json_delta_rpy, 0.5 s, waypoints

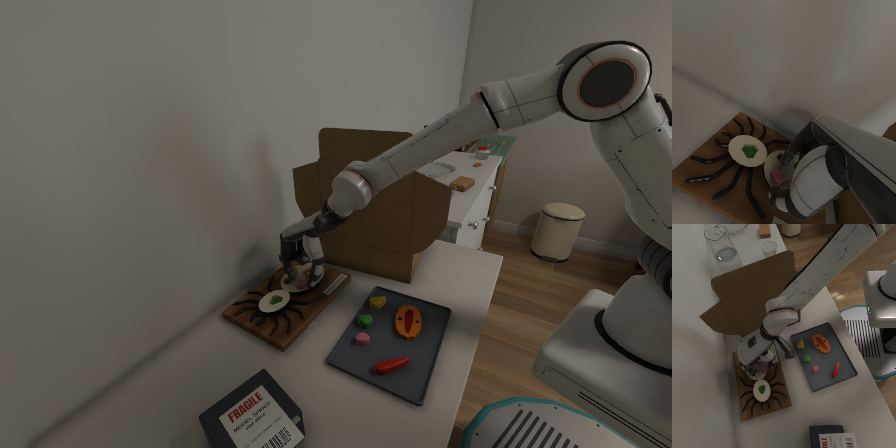R 657 417 63, -7 14 -99, 94 33 -2, 22, tips 21 36 176, 21 98 178, 9 62 105, -14 57 92, -31 57 83. Camera 86 725 549, 71 -53 -46, -61 -79 -3

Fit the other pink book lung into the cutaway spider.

{"arm": {"position": {"x": -19.8, "y": -10.5, "z": 32.7}, "rotation": {"roll": 0.0, "pitch": -0.1, "yaw": 0.0}, "thumb": {"thumb_x": 0.2, "thumb_y": -0.2, "thumb_z": 0.0}, "index": {"index_x": -0.3, "index_y": -0.7, "index_z": -0.1}, "middle": {"middle_x": -0.1, "middle_y": 0.1, "middle_z": 0.7}, "ring": {"ring_x": 0.0, "ring_y": 0.1, "ring_z": 1.3}, "little": {"little_x": 0.1, "little_y": -0.4, "little_z": 0.8}}}
